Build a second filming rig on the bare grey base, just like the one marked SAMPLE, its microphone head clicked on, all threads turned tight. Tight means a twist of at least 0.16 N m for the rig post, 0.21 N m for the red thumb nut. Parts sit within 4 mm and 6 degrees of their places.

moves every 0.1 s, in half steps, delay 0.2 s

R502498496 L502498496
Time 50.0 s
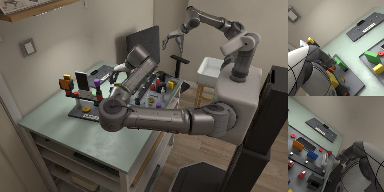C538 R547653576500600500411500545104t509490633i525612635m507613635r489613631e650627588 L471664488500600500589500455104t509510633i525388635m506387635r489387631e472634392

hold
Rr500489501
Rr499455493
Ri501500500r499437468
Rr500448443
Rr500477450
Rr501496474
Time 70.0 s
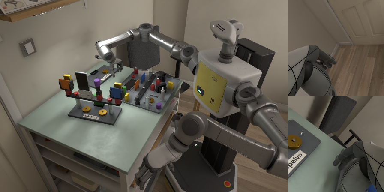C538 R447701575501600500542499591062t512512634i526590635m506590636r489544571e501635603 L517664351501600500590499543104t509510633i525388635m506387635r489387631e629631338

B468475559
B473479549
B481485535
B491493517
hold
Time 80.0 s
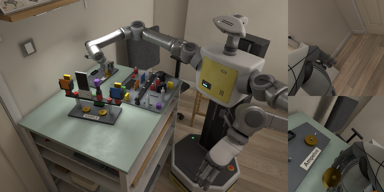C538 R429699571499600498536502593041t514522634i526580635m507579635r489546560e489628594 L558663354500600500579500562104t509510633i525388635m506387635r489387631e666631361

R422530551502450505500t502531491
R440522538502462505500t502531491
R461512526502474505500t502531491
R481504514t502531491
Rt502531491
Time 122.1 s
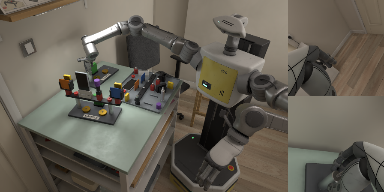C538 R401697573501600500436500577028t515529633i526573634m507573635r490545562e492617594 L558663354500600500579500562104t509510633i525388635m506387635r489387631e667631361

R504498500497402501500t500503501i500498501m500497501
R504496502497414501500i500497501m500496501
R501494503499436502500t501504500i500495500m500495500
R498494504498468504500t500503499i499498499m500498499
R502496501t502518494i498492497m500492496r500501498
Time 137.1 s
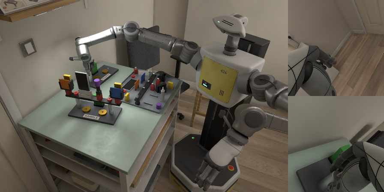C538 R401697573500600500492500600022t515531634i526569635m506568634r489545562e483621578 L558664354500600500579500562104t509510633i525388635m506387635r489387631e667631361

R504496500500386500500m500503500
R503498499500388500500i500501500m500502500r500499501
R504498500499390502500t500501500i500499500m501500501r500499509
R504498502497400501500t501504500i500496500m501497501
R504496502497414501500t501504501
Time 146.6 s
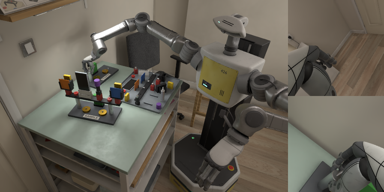C538 R401698573500600499415500552017t516534634i526567635m506567634r490544564e495617598 L558664354500600500579500562104t509510633i525388635m506387635r489387631e666631361

R502496501500582500500t500501500i501500500m500501500r500499502
R502496501502550501500t500501500i501501500
R502496501503512499500t500501500m500501500
R504496502501468498500t500501500i500502500m500501500
R504496502500434500500t500499499i500503500m500503500
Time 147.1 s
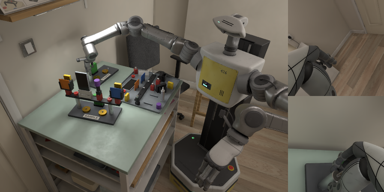C538 R401697573499600500461500592021t515531634i527568635m506568634r490543565e487618584 L558664354500600500579500562104t509510633i525388635m506387635r489387631e666631361

R504496502500416500500t500497499i500504500m500504500
R504498502500412500500m500503500
R503498499499412502500i500501500m500501500
R503498499497414501500i499501500m500501500r500500503
R504498500498416499500t500500501m500501501r500500505
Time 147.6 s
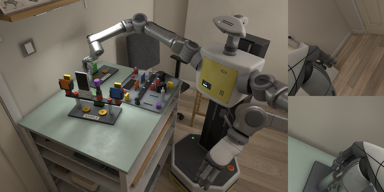C538 R401697573501600501414500550028t515528633i527572635m506572634r490543565e497617601 L558663354500600500579500562104t509510633i525388635m506387635r489387631e666631361

R504496502497420501500i499501501r500500505
R501494503498446504500m501501501
Rr500500502
hold
R503498499t500501500i500498500m500498500
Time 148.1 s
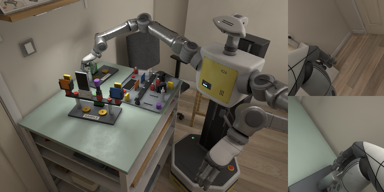C538 R401697573500600501400500490030t515528634i525574636m507573636r490543570e502620608 L558663354500600500579500562104t509510633i525388635m506387635r489387631e666631361

Rt501504500i500494500m500495500
Rt501508500i500494500m500494500
Rt502509500i500494499m500494499
Rt500499500i500498500m500494500
Rt501513496i499492497m499494497r500500499
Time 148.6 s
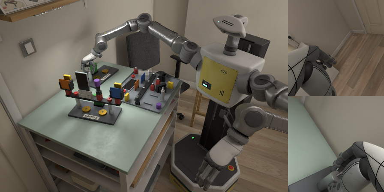C538 R401697573500600500400500490021t515531635i526569636m507568636r490543571e502620608 L558663354500600500579500562104t509510633i525388635m506387635r489387631e666631361

Rt503530488i497483494m499486493r500500497
Rt505539482i497480492m499483490
Rt504534486i497483494m499486493r500500497
R503496499500514500500t504534486i497482494m499485493r500500497
R503496499500530500500t504533486r500500497
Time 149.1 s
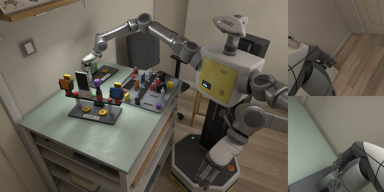C538 R401698574500600500400500490017t516533634i526567635m507566635r490543568e502620608 L558663354500600500579500562104t509510633i525388635m506387635r489387631e666631361

R503496499500540500500t504535484i497481492r500500497e486486479
R503496499500544500500t505540481i496479491m500482491r500501497
R501496498500544500500t505543478i496476490m500480490r500501497
R501496498502542501500t505544477
R501496498502542501500t506544477r500501498
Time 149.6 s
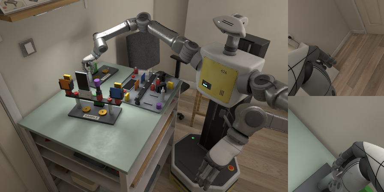C538 R401698574500600499403500524017t516533634i526567635m508566635r490544563e500617604 L558663354500600500579500562104t509510633i525388635m506387635r489387631e666631361

R502496496500544500500t505543478i494479491
R502496496500544500500t505540481i494481492m494481490r499501499
R502496496500542500500t505538483i495482493m494482491r499502499
R501496498500528500500t505536484i496482493m496483492
R501496498500512500500t505536484m500485493
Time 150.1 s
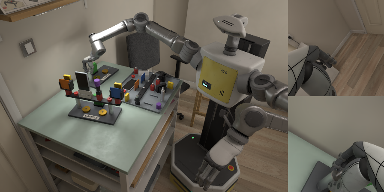C538 R401697573500600500420500559016t516533634i526566635m506565635r489546561e495616597 L558664354500600500579500562104t509510633i525388635m506387635r489387631e666631361

Rt505536484
Rt505537483
Rt504532487i498484494m500487494
Rt501514496i499493498m500494498
R502496501500502500500t500499500i499500500m499500500
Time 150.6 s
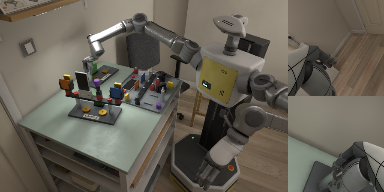C538 R401697573500600500423500564017t516533634i526567635m506565635r489547560e494616596 L558663354500600500579500562104t509510633i525388635m506387635r489387631e666631361

R502496501500500500500i499501500
R503498499500496500500m500501500
R503498499500464500500t500501500i500501500
R503498499500424500500t500499500i500502500m501503500
R504498500498408499500t499495499i500506499m500506499r500499502
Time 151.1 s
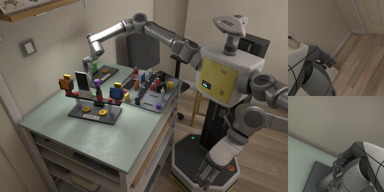C538 R401697573500600500417500556022t515530634i525568636m506567636r489547560e495617598 L558664354500600500579500562104t509510633i525388635m506387635r489387631e666631361

R504496500498412499500m501508499r500498506
R502496501499426502500t500498500i500504500m500506500r501497507
R499496502498456504500i500501500m500501500r501498507
Rr500499505
Ri500499500
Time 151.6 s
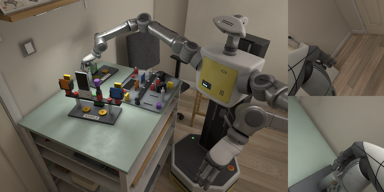C538 R401698573500600501400500491032t515527634i525575635m506575635r489544568e502620608 L558663354500600500579500562104t509510633i525388635m506387635r489387631e666631361

R504496500t500502500r500500502
Rt501506500i500496500m500496500
Rt501509500i500493500m500492500
Rt501507500i500490500m500490500
Rt500499500i500496500m500496500
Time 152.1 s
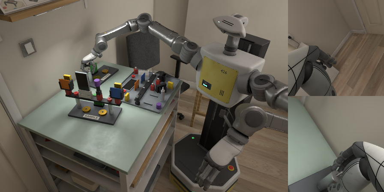C538 R401697573500600500400500490023t515531634i525570635m506570635r489544571e502620608 L558663354500600500579500562104t509510633i525388635m506387635r489387631e666631361

Rt500503499i500499500m501500500
Rt502522493i498492497m500493496r500500498
Rt505539483i497483493m499484492r500500497
R503498499500504500500t506546476i497478490m499479489r500500497
R501498498500518500500t506545477r500500497
R502496496500534500500t506544477i496478491r500500497
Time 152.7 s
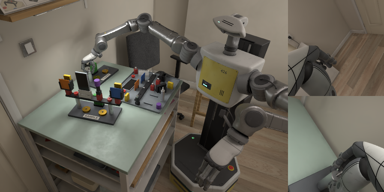C538 R401697574500600500400500491017t516534634i525568635m506566635r489544569e502620608 L558663354500600500579500562104t509510633i525388635m506387635r489387631e666631361

R503496495500542500500t506545476r500500497e485488478
R503496495500542500500t506545476r500500497
R500496496500542500500t506544477r500501497
R500496496500544500500t506543478r500501497
R500496496500544500500t507543478i495480492
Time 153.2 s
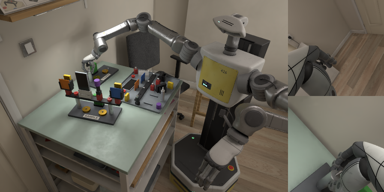C538 R401697574500600500403500522017t516534634i527567635m511567635r489544564e499618604 L558663354500600500579500562104t509510633i525388635m506387635r489387631e666631361

R500496496500542500500t507542479r500501498
R500496496499542502500t507542479i496480492e476490461
R500496496499540502500t507541479r500501499
R499496497500524500500t507542479r500501499
R499496497500508500500t507542479
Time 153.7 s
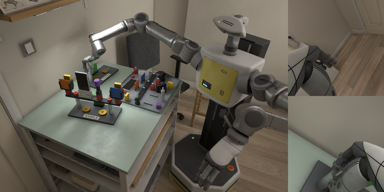C538 R401697574500600500418500558017t516534634i526567635m511567635r489545561e494616597 L558663354500600500579500562104t509510633i525388635m506387635r489387631e666631361

Rt507542479
Rt507541479i496481492
Rt505530488i497486495m495485493
Rt501509498i499496499m498496499
R499496497499502502500t500499500i501500500m501500500
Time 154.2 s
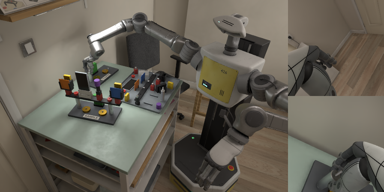C538 R401697574500600500423500563017t516534634i526567635m511567635r489546560e494616596 L558663354500600500579500562104t509510633i525388635m506387635r489387631e666631361

Ri500501500m502501500
R499498497500490500500i500501500m501502500
R502498496500450500500t500501500i500501500m501502500
R504498497498416499500t500498500i500503500m501503500
R505496503498408499500t499494499i500506500m500506499r500499504
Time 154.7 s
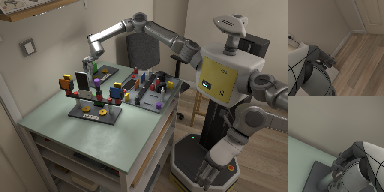C538 R401698573500600500419500558023t515530635i526569635m510569635r489546560e496616598 L558664354500600500579500562104t509510633i525388635m506387635r489387631e666631361

R504496502497416501500t499495499m499505499r500497506
R501496503498436504500t500498500i499502500m496503500r500497507
R499494502498466504500m497500500r500499506
Rt500501500r500500505
R503496499t500501500m499498500
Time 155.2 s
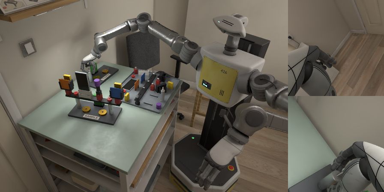C538 R401698573500600501400500491033t515526634i526574635m508576635r489543568e502619608 L558663354500600500579500562104t509510633i525388635m506387635r489387631e666631361

Rt501503500i500497500r500500502
Rt501506500i500494500m499495500
Rt501509500i500491500m500492500
Rt501509500i500495500m500490500
Rt500498500i500501500m500496500
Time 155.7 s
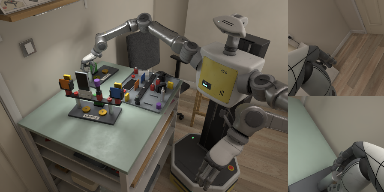C538 R401697573500600500400500490024t515531634i526570635m507571635r489543571e502620608 L558663354500600500579500562104t509510633i525388635m506387635r489387631e666631361

Rt501507498i499495499m500498499
Rt503525491i498486496m499490495r500500498
Rt504535486i497481494m499485493r500500497
R503498499500508500500t504534486r500500497
R503498499500524500500t504534486r500500497
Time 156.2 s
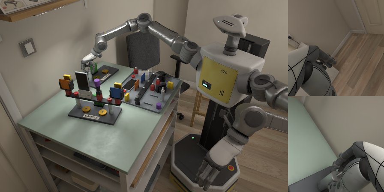C538 R401697573500600500400500490018t516533634i526567636m506566635r489543570e502620608 L558663354500600500579500562104t509510633i525388635m506387635r489387631e666631361

R503498499500536500500t504535485i497481493m499485493r500500497
R503498499500542500500t505539481i496479491m499483491r500500497
R503496499502544501500t505543478i496477490m499481490r500500497
R501496498502544501500t506544477i495476489m500480490r500501497
R501496498500544500500t506544477m500481490r500501497e477488467
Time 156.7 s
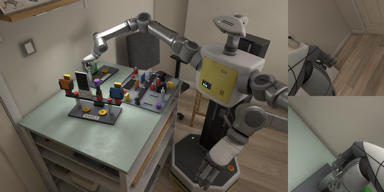C538 R401697574500600500402500521016t516534634i527566636m505565634r489544565e500618605 L558663354500600500579500562104t509510633i525388635m506387635r489387631e666631361

R499496497500544500500t505543478i493477490m500483491
R499496497501544498500t505541479i494478490r500501498
R501496498500544500500t505540481i495478491m500485493
R500496496500536500500t505539482i496479491r500501499
R499498497500520500500t504538483i495480492m498485493r500501499
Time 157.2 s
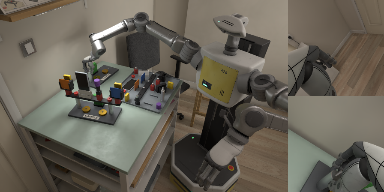C538 R401697574500600500417500556016t516534634i527566636m507565634r489545561e495616598 L558663354500600500579500562104t509510633i525388635m506387635r489387631e666631361

Rt504537483i495481492m499486493
Rt504535485
R501496498500504500500t504535485i496481493m500488494
Rt504535485
Rt504534485
R499498497t502520494i496490497m500493497
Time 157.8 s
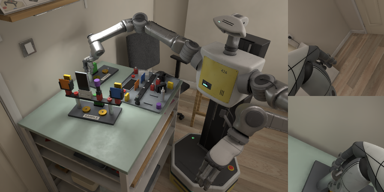C538 R401697574500600500422500563016t516534634i528566636m507565634r489546560e494616596 L558663354500600500579500562104t509510633i525388635m506387635r489387631e666631361

Rt500502500i499499500m500499500
Rt500499500i499501500m500501500
Rm500501500
R501498498500482500500t500500499i500501500m500501500
R501498498500440500500i500501500m500501500
R504498500498412499500t500497500i500505500m500504500
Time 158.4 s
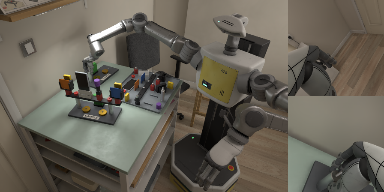C538 R401697573500600500422500562021t515530634i527568636m506566635r489546560e494616597 L558664354500600500579500562104t509510633i525388635m506387635r489387631e666631361

R504496500497410501500t499495500i499507500m501508500r500498505
R504496500497418501500t499496500i499505500m501509500r500497507
R501494503499444502500t500499500i499502500m500504500r500497507
R499494502498474504500m500499500r500499506
Rt500501500m500498500
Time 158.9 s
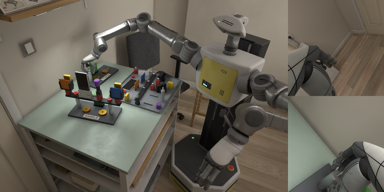C538 R401698573501600501400501496033t515526634i527574636m507576635r489544566e501619607 L558663354500600500579500562104t509510633i525388635m506387635r489387631e666631361

Rt500501500i499497499m500500501r500501503
Rt501504500i499494499m500498500
Rt501508500i499494500m500494500
Rt502510500i500496500m500490500
Rt500501500m500495500
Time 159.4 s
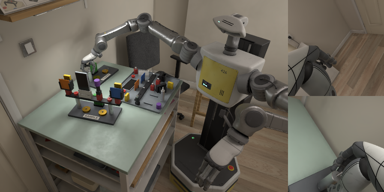C538 R401697573500600500401500490027t515529634i525570635m507573635r489544571e502620608 L558663354500600500579500562104t509510633i525388635m506387635r489387631e666631361

Rt500498500i500501500
Rt501514496i499493498m499494497r500500499
Rt504532488i498484495m499486494r500500497
Rt505541481i497480492m499482491
R503498499500514500500t505540481i497480492m499482491r500500497
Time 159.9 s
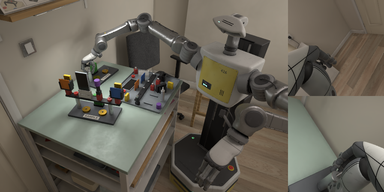C538 R401697573500600500401500490017t516533634i526567635m506566635r489544569e502620608 L558663354500600500579500562104t509510633i525388635m506387635r489387631e666631361

R503496499500530500500t505542480i496479492m499481491r500500497
R503496499500540500500t506544477i496478491m499479489r500500497
R501496498500542500500t506544477i495477491r500500497
R501496498500544500500t506543477m500481490r500501497e480488471
R499496497502544501500t505542478m501483491r500501497
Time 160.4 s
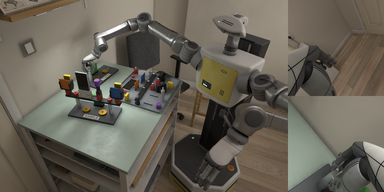C538 R401697574500600500401500515014t516535634i529566635m505564634r489544565e501618606 L558663354500600500579500562104t509510633i525388635m506387635r489387631e666631361

R498496495502546501500t505540480i493478491m501485493r500501497
R498496495500546500500t505538481i493479491m500486493
R499496493500546500500t504536483i493480491m499489494r500501498
R498496492500544500500t504533486i493481493m500494497
R496496491500532500500t503531487i493480492m500499499r500501499
